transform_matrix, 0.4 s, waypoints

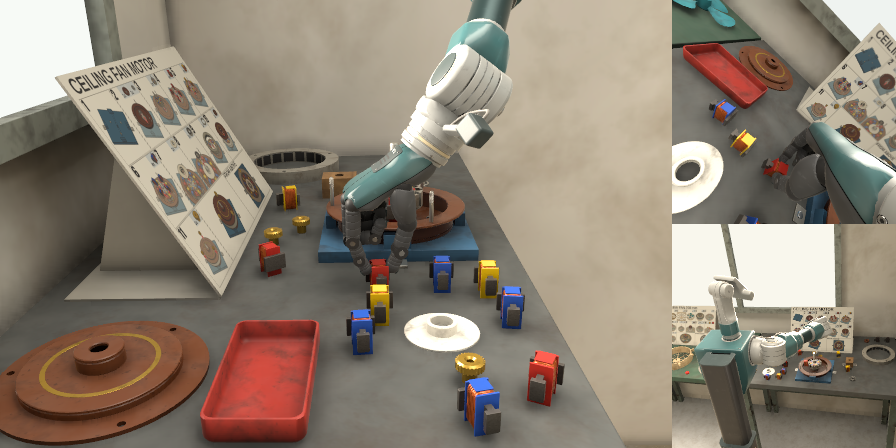R 580 -52 39, 0 0 -100, 100 8 0, 6, tips 15 31 125, 15 62 126, 7 43 74, -10 40 66, -21 39 60. Base. Camera 599 619 332, 4 -94 -34, -100 -3 -4
matrix: -0.080 0.997 -0.004 0.580 0.997 0.080 0.000 -0.052 0.001 -0.004 -1.000 0.039; gripper: 0.006; thumb: 0.015 0.031 0.125; index: 0.015 0.062 0.126; middle: 0.007 0.043 0.074; ring: -0.010 0.040 0.066; little: -0.021 0.039 0.060
base: 0.000 0.000 0.000

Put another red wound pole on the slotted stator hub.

matrix: -0.076 0.997 0.001 0.578 0.997 0.076 -0.001 -0.062 -0.001 0.001 -1.000 0.050; gripper: 0.000; thumb: 0.021 0.073 0.103; index: 0.024 0.023 0.103; middle: 0.007 0.043 0.070; ring: -0.010 0.040 0.062; little: -0.020 0.040 0.056
